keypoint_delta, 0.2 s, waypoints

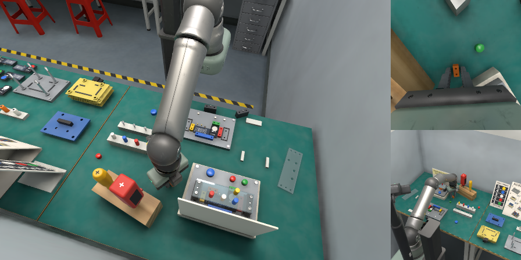R -56 602 202, 0 100 0, 76 0 65, 24. Base. Camera 1440, 3 83 56, 100 -4 0

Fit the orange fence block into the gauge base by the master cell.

R500500500518500516482500485 B500500500
